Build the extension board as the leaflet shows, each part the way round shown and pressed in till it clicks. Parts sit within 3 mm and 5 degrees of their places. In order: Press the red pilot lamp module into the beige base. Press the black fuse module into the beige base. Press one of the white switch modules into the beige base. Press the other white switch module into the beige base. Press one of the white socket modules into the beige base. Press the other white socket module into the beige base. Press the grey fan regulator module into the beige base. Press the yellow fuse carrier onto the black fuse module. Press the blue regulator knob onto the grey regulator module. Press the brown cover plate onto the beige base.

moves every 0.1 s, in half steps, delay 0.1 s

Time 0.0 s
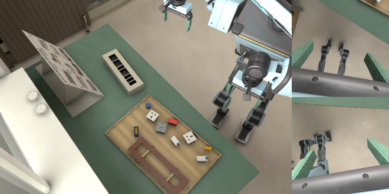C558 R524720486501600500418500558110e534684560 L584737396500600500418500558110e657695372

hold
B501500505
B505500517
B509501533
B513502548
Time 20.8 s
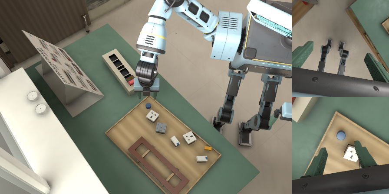C558 R493774418500600501599500486058e514676478 L621737365500600501402500522110e697695371

R553500416498554500500e487516447
R553502416498554500500e490516441
R553504416498552500500e490518437
R553504414498550500500e497516433
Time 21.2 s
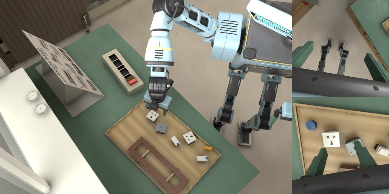C558 R504774399500600501586500448058e512679464 L621737365500600500402500522110e697695371

R555506414498548500500e502518429
R555510416498544500500e500526429
R552514420498540500500e500532431
R544522434498530500500e500536441
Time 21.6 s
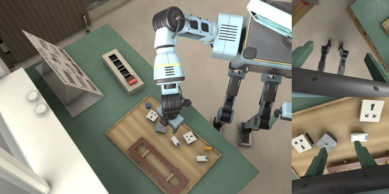C558 R516776381500600501563501423058e512685448 L621737365500600500402500522110e697694371

R533526449498522500500e496538455
R517528471498512500500e490534474
R506526489e492524486
R500516498
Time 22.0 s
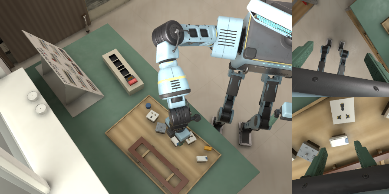C558 R521782373500600500555500416058e511691441 L621737365500600501402500522110e697695371

hold
R500500502500500500500
hold
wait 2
R499508504
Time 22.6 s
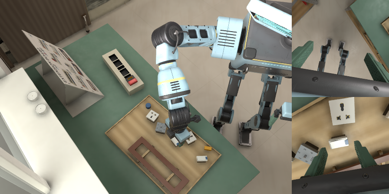C558 R521783373500600500555500416058e511692441 L621737365500600500402500522110e697695371

R501514508
R501520506
R500522502
R500522500
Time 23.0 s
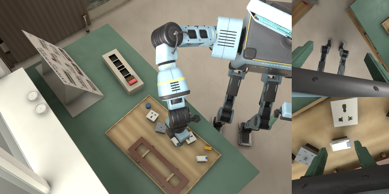C558 R521786375500600500555500416058e510693440 L621737365500600500402500522110e697695371

R500522500
R500518500
R500512500
hold
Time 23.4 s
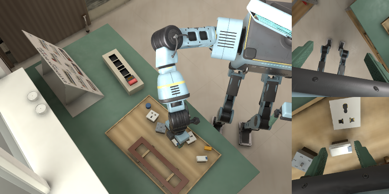C558 R521790375500600500555500416058e510694438 L621737365500600501402500522110e697695371

hold
R500500500500500500460
R500500500500500500460
R500500500500500500460
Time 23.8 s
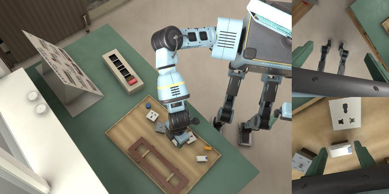C558 R521791375500600500555500416045e510694438 L621737365500600501402500522110e697695371

R500500500500500500490
R500496500500500500490
R498480500500502500490
R498462502500500500500
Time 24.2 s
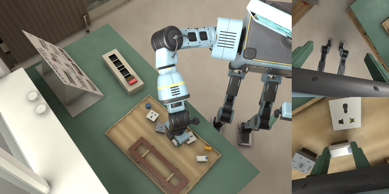C558 R521790375500600500555500416044e510694439 L621737365500600501402500522110e697695371

R490444510500494500500
R478434523500488500500
R456438543500478500500
R439450560502468500500
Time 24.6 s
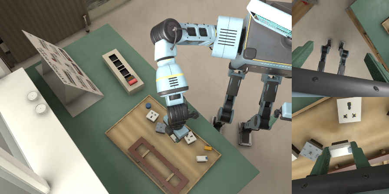C558 R517777378500600499560500420044e508690450 L621737365500600501402500522110e697695371

R435464568502464500500e462526589
R437476568502462500500
R441484569502462500500
R444488567502462500500
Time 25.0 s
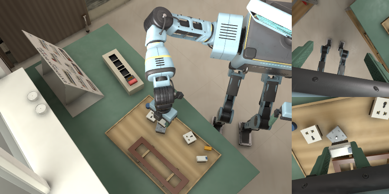C558 R503770393500600499580499440044e500698470 L621737365500600501402500522110e697695371

R448492564502464500500
R452494565502464500500e480572568
R460498556502468502500e489560555
R468500547502472502500e503514543
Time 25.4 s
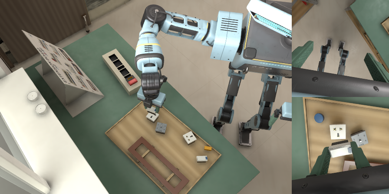C558 R493768407501600499594499465044e496712486 L621737365500600501402500522110e697695371

R468498547502472502500e514474539
R462496554502470500500e519460542
R459498564502466500500
R458498570502462500500
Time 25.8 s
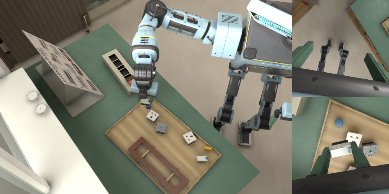C558 R485768418500600500599500487044e500705495 L621737365500600501402500522110e697695371

R459498570502462500500
R459500570500462500500
R459500572500462500500
R460502578502462500500
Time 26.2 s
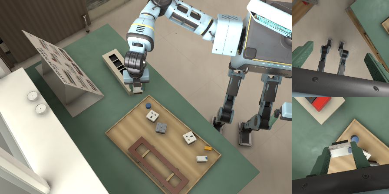C558 R476768434500600500599500516044e506699505 L621737365500600501402500522110e697695371

R459504582502462500500
R458508588502464500500
R460512591502464500500
R468520582500470500500
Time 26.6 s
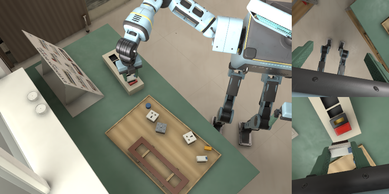C558 R467769453500600500590500543044e512697514 L621737365500600501402500522110e697695371

R477526565500478500500
R488528536502488500500
R496528511
R500518502
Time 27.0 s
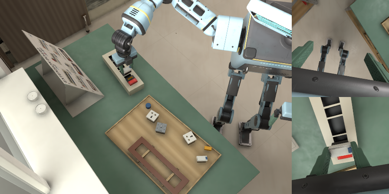C558 R463776464500600500583500555044e513698518 L621737365500600501402500522110e697695371

R500506500
hold
hold
R501516496
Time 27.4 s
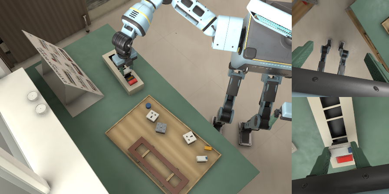C558 R463777464500600500583500555044e513698518 L621737365500600501402500522110e697695371

R503530496e492514499
R502528498
R498520500
R500520500
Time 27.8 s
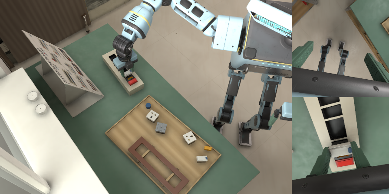C558 R463782464500600500583500555044e512701517 L621737365500600500402500522110e697695371

R500520500
R500522500
R500528500
R500526500
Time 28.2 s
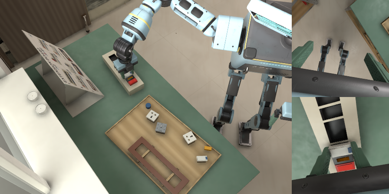C558 R463786464500600500583500555044e511702516 L621737365500600500402500522110e697695371

R500530500
R500526500
R500524500
R500516500
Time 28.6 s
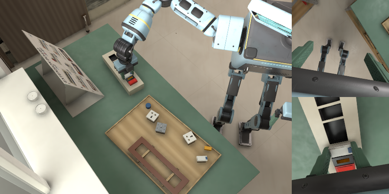C558 R463787464500600499583500555044e511702516 L621737365500600500402500522110e697695371

R500506500
R500498500
R500492500
R500490500
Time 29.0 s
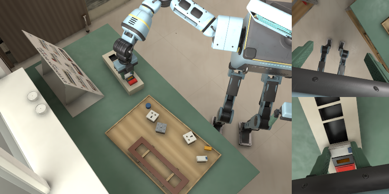C558 R463787464500600500583500555044e511701516 L621737365500600501402500522110e697695371

hold
hold
hold
R500502500
R500506500500500500514
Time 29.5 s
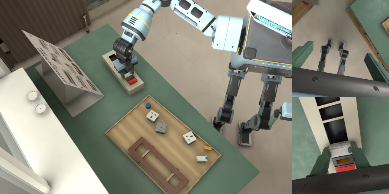C558 R463786464500600500583500555044e511701516 L621737365500600500402500522110e697695371

hold
R502502500
R502502500
R500498500
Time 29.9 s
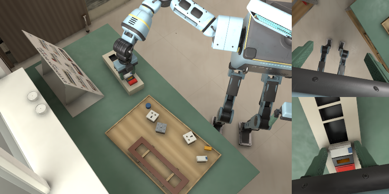C558 R463787464500600500583500555058e511702516 L621737365500600500402500522110e697695371

R500482500
R503466496
R512460476e504494501
R525462451500502500500e495498491
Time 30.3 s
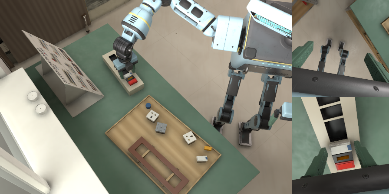C558 R464782463500600500583500555058e512700516 L621737365500600501402500522110e697695371

R537470429500506500500e487500480
R545480416500510500500e481504470
R550488411500510500500e476510463
R554492410500510500500e471518458
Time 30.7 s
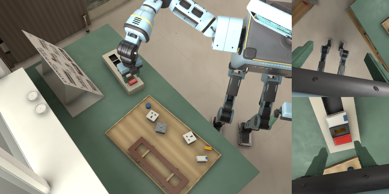C558 R472776447500600500586500551058e508701510 L621737365500600501402500522110e697695371

R556494410498512500500
R556496412498512500500
R558498413500514500500
R559498415500514500500
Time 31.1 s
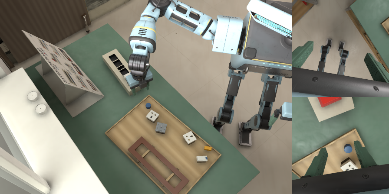C558 R484774427500600500590500543058e500708499 L621737365500600500402500522110e697695371

R561500415498514498500
R561502417498514498500
R558502421500516500500e478644407
R558502425500514500500e495626398
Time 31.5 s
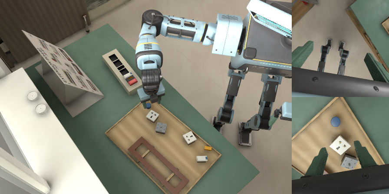C558 R498774409501600500594499533058e494733482 L621737365500600500402500522110e697695371

R562500421500512500500e506584394
R567504420500514500500e511546398
R569502419500514500500e515520403
R569502420500514500500e518502410
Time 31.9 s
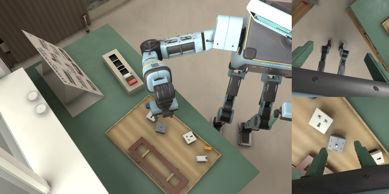C558 R511774391500600500597500522058e496746459 L621737365500600500402500522110e697695371

R568502422500514500500e521492414
R570504421498512500500e524484417
R572506423498512500500e528478422
R572506425498512500500e532472422
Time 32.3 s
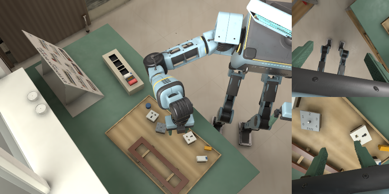C558 R527774374500600500599500512058e501742440 L621737365500600501402500522110e697694371

R571510427500510500500e537480425
R573512429500510500500e548498421
R565516440498508500500
R553522454498506500500
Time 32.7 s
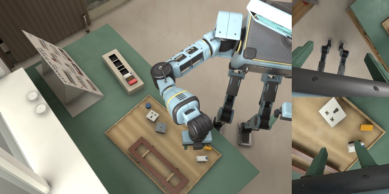C558 R543777358500600501600500504058e511741424 L621737365500600501402500522110e697695371

R531526473
R514528488
R505520497
R500508500
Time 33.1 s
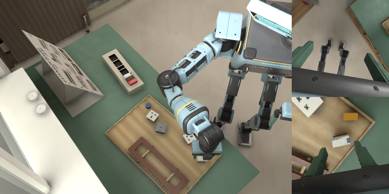C558 R548782352500600500600500502058e514743420 L621737365500600500402500522110e697695371

hold
hold
R501506506500502500500
R500512510500504500500
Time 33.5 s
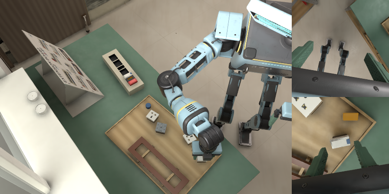C558 R548783353500600500600500502058e514744420 L621737365500600500402500522110e697695371

R501518508
R499522504
R500522500
R500522500
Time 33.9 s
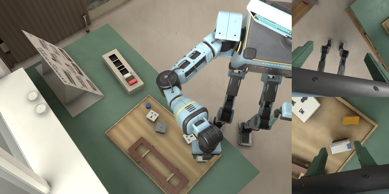C558 R548787354500600500600500500058e513746422 L621737365500600501402500522110e697695371

R500518500
R500510500
R500504500
hold
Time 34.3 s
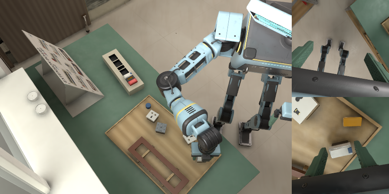C558 R548790354500600500600500500058e513747422 L621737365500600501402500522110e697695371

hold
R500500500500500500460
R500500500500500500460
R500500500500500500460
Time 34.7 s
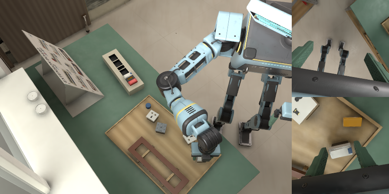C558 R548790354500600500600500500044e513747422 L621737365500600501402500522110e697695371

R500500500500500500490
R500490500500500500490
R500472500500500500490
R495452505
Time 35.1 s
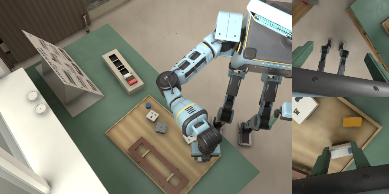C558 R548789354500600500600500500044e513746422 L621737365500600501402500522110e697695371

R484440520500498500500
R467440541500496500500e468462533
R451448563500494500500e451458563
R440460577500492500500e448470578
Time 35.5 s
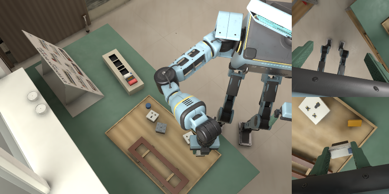C558 R543776361500600499600500503044e506738430 L621737365500600501402500522110e697695371

R435472584502490498500e453480583
R432478586502488498500
R432484586502488500500
R434488586502488500500
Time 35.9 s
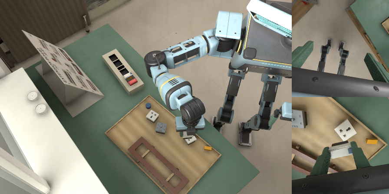C558 R529770379500600499599500511044e497735450 L621737365500600501402500522110e697695371

R434490586502488500500
R432492586500488500500
R432494588500486500500
R432496588502486500500
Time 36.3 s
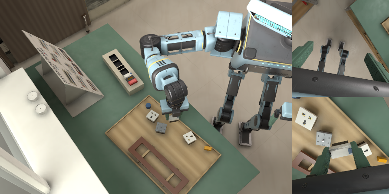C558 R514768398500600499598500520044e493731474 L621737365500600501402500522110e697695371

R432496586502488500500
R432496586500486500500
R432496588500486500500
R432498590502486500500
